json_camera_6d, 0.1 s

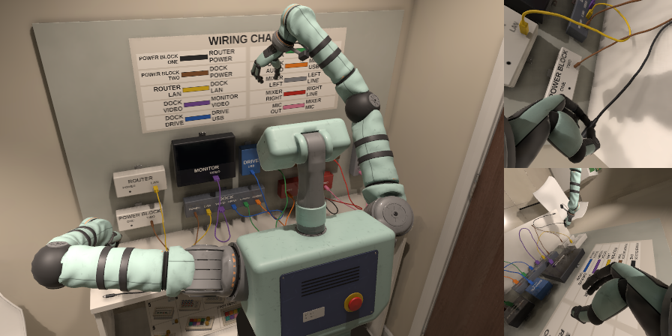R 50 -274 1125, 12 49 87, -98 19 4, 31, tips 13 17 105, 17 61 105, 4 61 105. L -464 282 1222, -30 80 51, -22 46 -86, 0, tips 15 -30 90, 16 -46 91, 6 -38 52. Base. Camera 921, 1 -88 -48
{"right": {"position": [0.050, -0.274, 1.125], "rotation": [0.143, 0.854, -0.500, -0.982, 0.185, 0.035], "gripper": 0.031, "thumb": [0.013, 0.017, 0.105], "index": [0.017, 0.061, 0.105], "middle": [0.004, 0.061, 0.105]}, "left": {"position": [-0.464, 0.282, 1.222], "rotation": [0.928, 0.371, -0.033, -0.217, 0.465, -0.858], "gripper": 0.000, "thumb": [0.015, -0.030, 0.090], "index": [0.016, -0.046, 0.091], "middle": [0.006, -0.038, 0.052]}, "base": [0.000, 0.000, 0.000]}

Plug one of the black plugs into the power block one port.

{"right": {"position": [0.050, -0.274, 1.125], "rotation": [0.143, 0.854, -0.500, -0.982, 0.184, 0.034], "gripper": 0.031, "thumb": [0.013, 0.017, 0.104], "index": [0.018, 0.061, 0.106], "middle": [0.004, 0.061, 0.105]}, "left": {"position": [-0.460, 0.271, 1.229], "rotation": [0.887, 0.435, -0.153, -0.359, 0.443, -0.821], "gripper": 0.000, "thumb": [0.017, -0.044, 0.083], "index": [0.019, -0.033, 0.082], "middle": [0.006, -0.038, 0.052]}, "base": [0.000, 0.000, 0.000]}
